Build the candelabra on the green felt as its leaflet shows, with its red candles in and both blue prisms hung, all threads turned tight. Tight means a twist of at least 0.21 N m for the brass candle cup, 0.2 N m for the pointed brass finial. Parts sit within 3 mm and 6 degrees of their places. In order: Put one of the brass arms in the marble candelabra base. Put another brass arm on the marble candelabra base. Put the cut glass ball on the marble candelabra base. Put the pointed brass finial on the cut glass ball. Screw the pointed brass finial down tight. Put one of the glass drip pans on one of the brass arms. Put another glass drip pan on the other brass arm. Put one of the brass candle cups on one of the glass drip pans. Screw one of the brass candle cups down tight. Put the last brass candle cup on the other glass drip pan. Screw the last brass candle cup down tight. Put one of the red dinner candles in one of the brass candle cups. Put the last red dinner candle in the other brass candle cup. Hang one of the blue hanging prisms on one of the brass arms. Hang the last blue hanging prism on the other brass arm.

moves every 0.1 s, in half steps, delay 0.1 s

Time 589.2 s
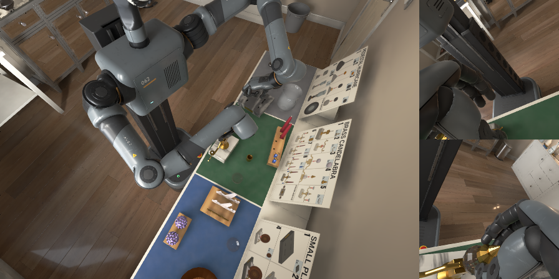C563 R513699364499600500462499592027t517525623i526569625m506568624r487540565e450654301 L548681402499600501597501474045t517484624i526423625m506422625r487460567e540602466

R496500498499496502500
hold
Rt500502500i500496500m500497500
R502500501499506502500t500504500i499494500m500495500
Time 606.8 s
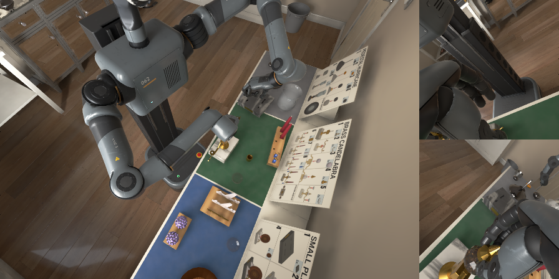C563 R513700364498600501545500589019t516529624i525565625m506564625r487540565e434645288 L547681402499600500597501474045t517484624i526423625m506422625r487460567e540602466

R499500502501598498500r500500497e470562509
R499502502501602498500r500500497
R499500502501604498500
R501500503499604497500r500500497
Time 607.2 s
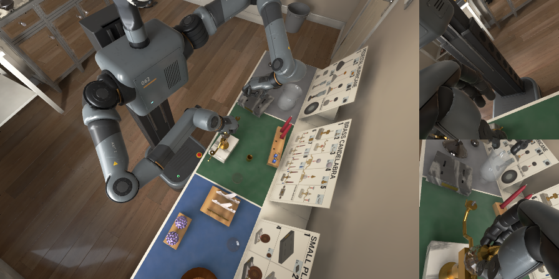C563 R513699364499600502593500536019t516529624i525564625m506564625r487540561e428656289 L548681402499600501597501474045t517484624i526423625m506422625r487460567e540602466

R501500503499604497500
R502500501498604499500e561554570
R502500501498574499500r500501499
R501498503496532498500
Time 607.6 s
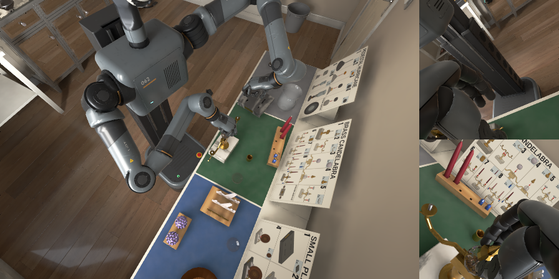C563 R513699364501600503592500460019t516529624i525564625m506564624r487540558e437669301 L547681402499600501597501474045t517484624i526423625m506422625r487460567e540602466

hold
R500498500r500501499
hold
hold
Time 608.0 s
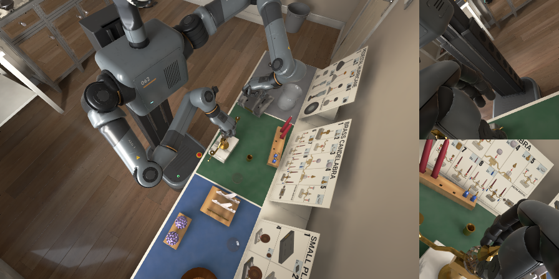C563 R513699364502600501585499448019t516528624i525564625m506564624r487541558e439671304 L547681402499600501597501474045t517484624i526423625m506422625r487460567e540602466

hold
hold
hold
R502498501500482500500t502508498i500495498m500496498r500501500
R500498500500460500500t500502500i500499500m500499500r500501500
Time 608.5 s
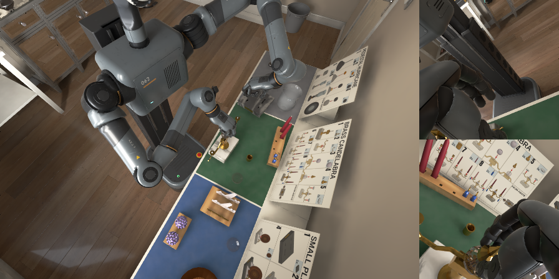C563 R513699364502600501586499449019t516528624i525564625m506564624r487542557e439671304 L547681402499600500597501474045t517484624i526423625m506422625r487460567e540602466

R499498502499430502500t500499500i500501500m500501500r500499500
R499500502499404502500i500502500m500502500r500499500e451444438
R498500499502394501500t500498500i500502500m500502500
R496500498502392501500t500498500i500503500m500503500
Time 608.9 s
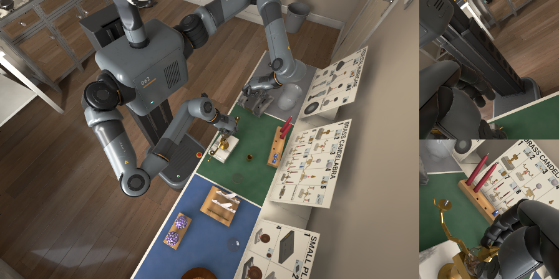C563 R513699365500600501600500505023t516526624i525565625m506566625r487542557e432664295 L547681402499600500597501474045t517484624i526423625m506422625r487460567e540602466

R499500497502396501500t500497500i500503500m500503500
R502500496501400503500t500498500
R502498496501404503500i500502500r500500502
R501498498502406501500t500501500r500499505
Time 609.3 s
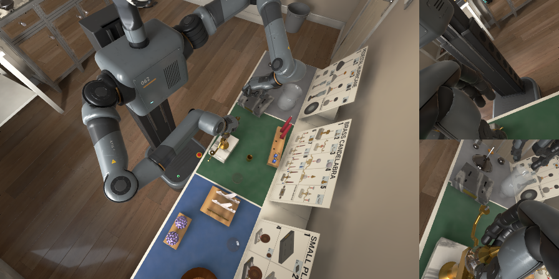C563 R513700364499600500568501574028t516524624i525568625m506569625r487542557e430647287 L547681402499600501597501474045t517484624i526423625m506422625r487460567e540602466

R500498500502402501500r500498506
R500500500501396503500t501501500r500499506
R499498502500392504500i500499500r500500505
R499498502500390504500
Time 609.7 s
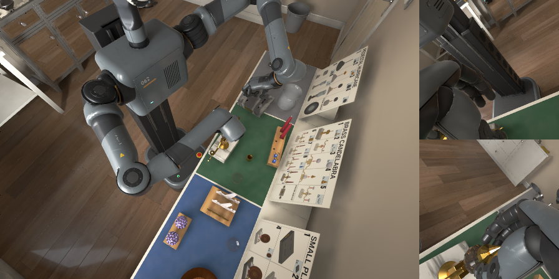C563 R513700364499600500500500600028t516525624i526569625m506569625r487540564e441642291 L547681402500600501597501474045t517484624i526423625m506422625r487460567e540602466

R499498502501414503500
R499500502499458502500r500500501
hold
hold
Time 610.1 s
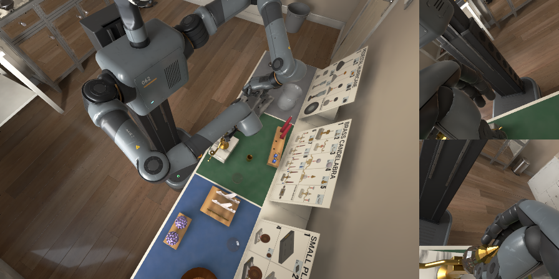C563 R514699364499600500452499588027t517525624i525568625m506569625r487540566e454643300 L548681403499600500597501474045t517484624i526423625m506422625r487460567e540602466

hold
hold
hold
R499502502
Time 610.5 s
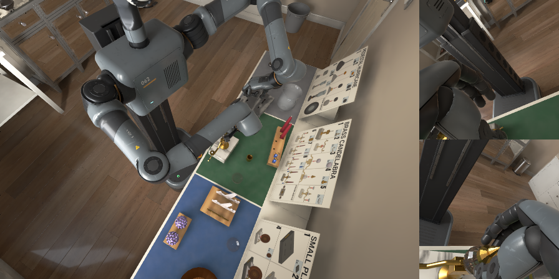C563 R513700364499600500452500588027t517525624i525568625m506569625r487540567e454643300 L548681402499600500597501474045t517484624i526423625m506422625r487460567e540602466

hold
hold
hold
hold
R500500500500506500500t500506500i499494500m500495500
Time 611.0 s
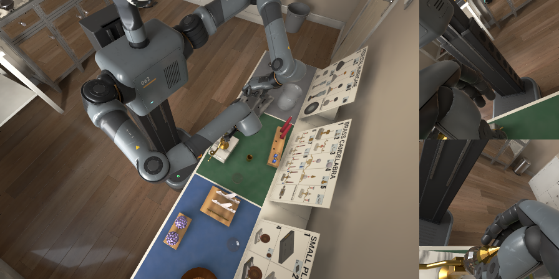C563 R513700364498600500452500588027t517525624i525568625m506569625r487540567e454643300 L547681402499600501597501474045t517484624i526423625m506422625r487460567e540602466

R500500500500516500500
R498500499500532500500t500501500i499493500m500495500
R498500499500552500500t500500499i500498499m500494500e460496467
R498500499501576498500t501504499i500497499m500499500
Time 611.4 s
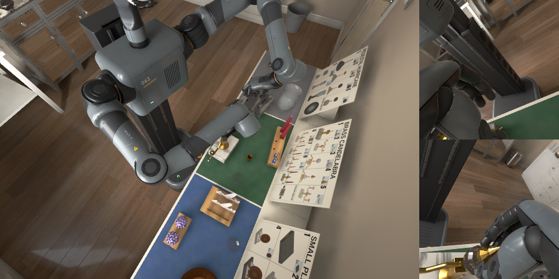C563 R513700364498600500464500593021t516526624i525564625m506564625r487540567e451644298 L548681402499600500597501474045t517484624i526423625m506422625r487460567e540602466

R498500499501592498500t501510498i500496499m500498499r500500499
R499500497501598498500t501514497i499494498m500496497r500500497
R499500497501596498500t502516496i499492498m500494497
R500500500501594498500m500493497r500500497
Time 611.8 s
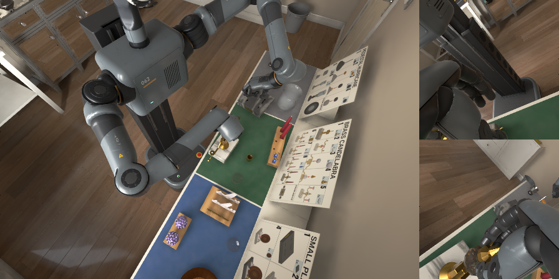C563 R513700364498600500527500596020t516528624i525563625m506565625r487540566e438642289 L547681402499600500597501474045t517484624i526423625m506422625r487460567e540602466

R499500502501592498500t503513497m500492497r500500497
R499500502501594498500r500500497
R499500502501598498500r500500497
R499500502501602498500
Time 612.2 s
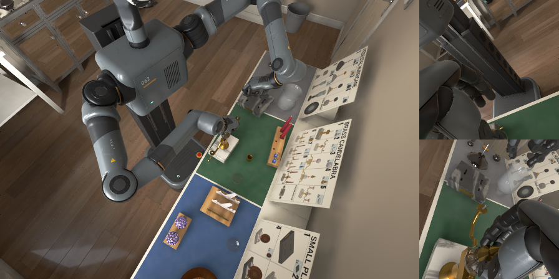C563 R513700364499600502583500556019t516528624i525563625m506564624r487540562e430647286 L548681402499600500597501474045t517484624i526423625m506422625r487460567e540602466

R499500502499604497500m500494498r500501497
R501500503498606499500
R502500501498606499500
R500500500498580499500r500501498
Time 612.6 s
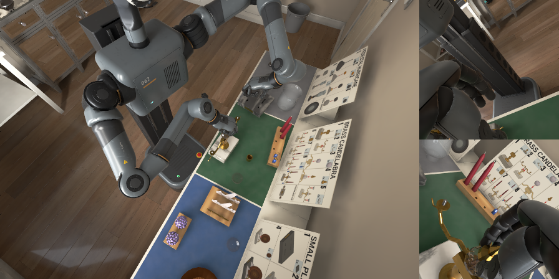C563 R513700364500600502598500482019t516528624i525563625m506564625r487541558e434662295 L547681402499600501597501474045t517484624i526423625m506422625r487460567e540602466

R499498502498540499500
hold
hold
hold
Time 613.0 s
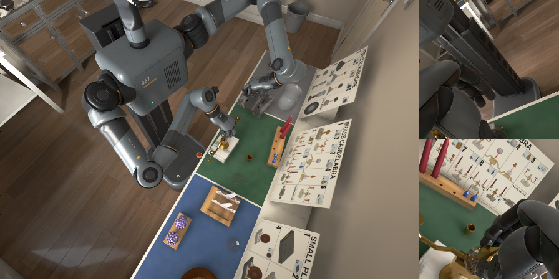C563 R513700364502600502585500447019t516528624i525563625m506564625r487542556e440669303 L548681402499600501597501474045t517484624i526423625m506422625r487460567e540602466

R499500502497482501500t501507499i500496499m500497499
R500500500499458502500t499500500i500499500m500499500e477474466
R498500499500430500500t500499500i500501500m500501500
R497500501500406500500t500499500i500502500m500502500
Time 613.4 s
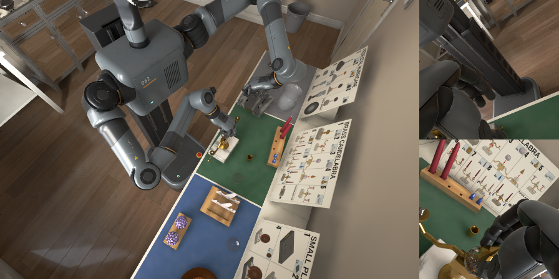C563 R513700364501600501592500461020t516528624i525564625m506564625r487542556e438666300 L548681402499600500597501474045t517484624i526423625m506422625r487460567e540602466

R497500501499394502500t500498500i500502500m500503500e450434444
R498500499501392503500t500497500i500502500m500503500
R499500497502396501500t500496500i500503500m500504500
R501500498502402501500t500498500
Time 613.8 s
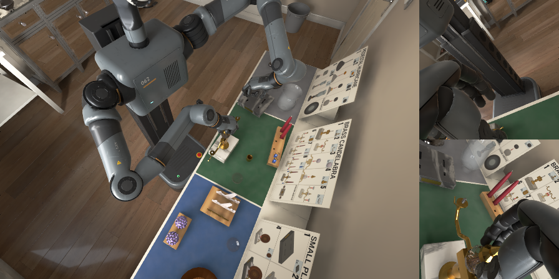C563 R513700365499600501594501534025t516525624i525566626m506568625r487542556e430653288 L547681402499600500597501474045t517484624i526423625m506422625r487460567e540602466

R502500496502408501500i500503500m500501500r500499502
R503498497502410501500t501501499i500501499r500499505
R503498499501406503500r500499505
R502498501501398503500m500499500r500499506
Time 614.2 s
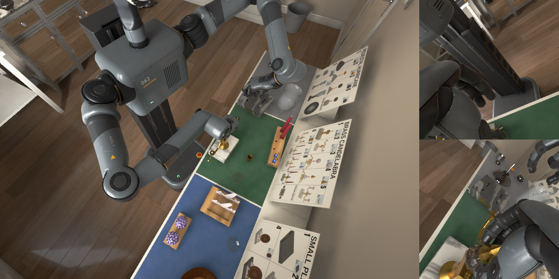C563 R513700364499600500549500587030t516524624i526570625m506570625r487541558e435638287 L547681402499600501597501474045t517484624i526423625m506422625r487460567e540602466

R499498502501392503500t500501500i500499500r500499505
R499498502501390503500r500500504
R499498502499408502500r500500503
R499498502499450502500
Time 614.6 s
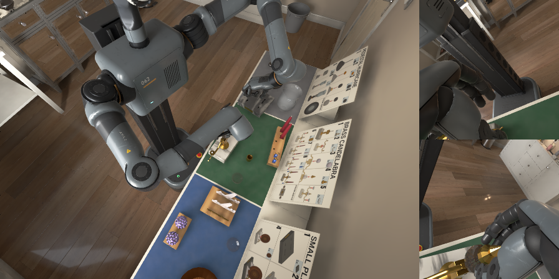C563 R513700364499600500473499596027t517525623i525569625m506569625r487540565e449641296 L548681402500600501597501474045t517484624i526423625m506422625r487460567e540602466

R499498502499484502500
R498500499
hold
R500500500499502502500i500495500m500495500
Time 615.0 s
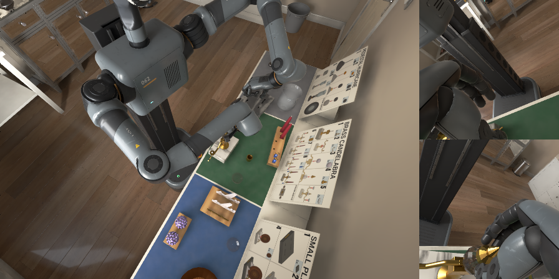C563 R513700364499600500452499588027t516525623i525568625m506569625r487540567e454641300 L547681402499600500597501474045t517484624i526423625m506422625r487460567e540602466

R499500502499508502500
R499500502500520500500i499494500m500494500
R498500499501538498500i499494500m500494500e472494475
R499500497501560498500i500499500m500494500
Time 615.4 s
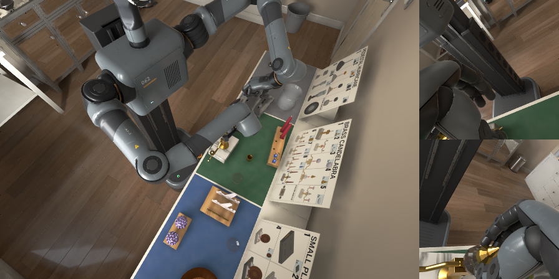C563 R513700364498600500459499591023t516525624i525564625m506564625r487540567e453641299 L548681402499600500597501474045t517484624i526423625m506422625r487460567e540602466

R499500497498582499500t501503500i500498499m500499499
R499502497500596500500t501507499i500496499m500497498r500500499
R500502496501596498500t501512498i499494498m500495497r500500497
R499502497501592498500t501512497i499493498m500493497
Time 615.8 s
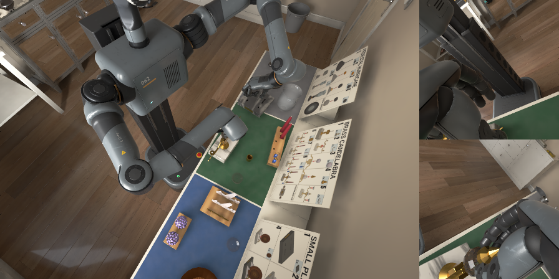C563 R513700364498600500515500599021t516525624i525563625m506563625r487540567e442639290 L547681402499600500597501474045t517484624i526423625m506422625r487460567e540602466

R499502497501590498500r500500497
R498502499501588498500m500492497r500500497
R498502499501590498500t502510498r500500497
R498502499501598498500r500500497
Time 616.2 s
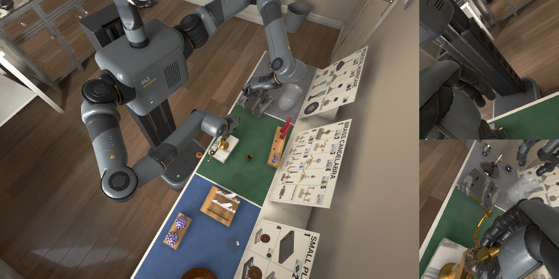C563 R513700365499600501573500568020t516527623i525562625m506564625r487540563e432640286 L548681403499600500597501474045t517484624i526423625m506422625r487460567e540602466

R498502499500604500500
R498502499500606500500r500501497
R500502500498604499500
R500500500498604499500e565556562
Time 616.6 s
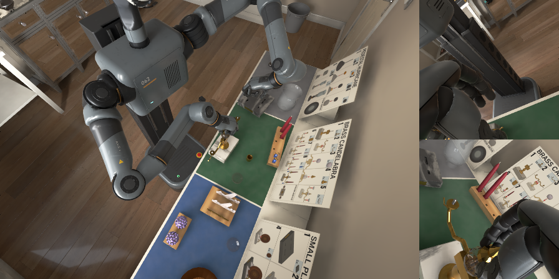C563 R513700364500600503600500500019t516527623i525562625m506564625r487540559e433656291 L548681402499600500597501474045t517484624i526423625m506422625r487460567e540602466

R497500501498578499500r500501498
R497500501498536499500
hold
hold
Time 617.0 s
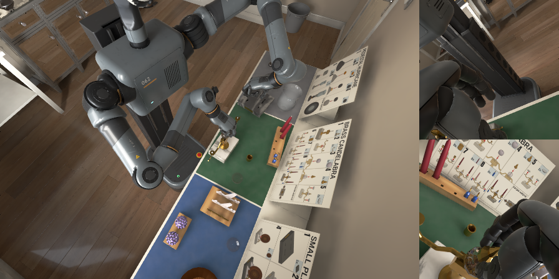C563 R514700364502600502585499448019t516527623i525562625m506563625r487542557e442664301 L548681402499600501597501474045t517484624i526423625m506422625r487460567e540602466

R497500501499498502500r500501500
R497500501499482502500t501504499i500497499m500497499
R497500501499460502500t499500500i500500499m500501500r500499500
R497500501499430502500t499499500i500501500r500499500e459458454
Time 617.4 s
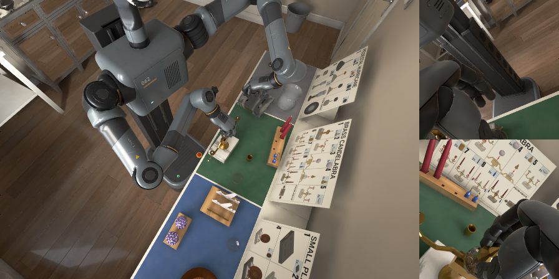C563 R514700364501600501588499452019t517527623i525563625m506563625r486543556e441664300 L548681402499600500597501474045t517484624i526423625m506422625r487460567e540602466

R497502501500406500500t499498500i500501500m500502500
R497502501500394500500t500497500i500502500m500502500
R498500499501392503500t500496500i500503500m500503500
R499498497501398503500t500498500e493414471
